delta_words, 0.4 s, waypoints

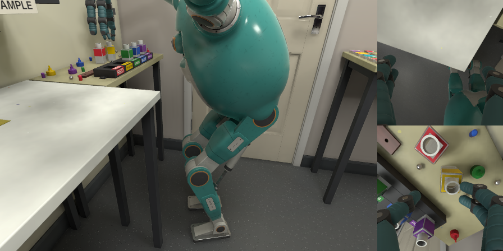R -404 134 1237, 1 100 0, -64 0 77, 59, tips 0 -39 146, 12 37 147, -12 37 147. L -210 41 622, 0 100 0, -10 0 100, 126, tips 0 75 145, 12 -74 147, -12 -74 147. Base. Camera 1056, 0 46 89, 100 -1 0

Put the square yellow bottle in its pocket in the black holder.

R left 14 down 4 away 15 cw 5 open 1t500500500i500500500 L right 0 B500500500
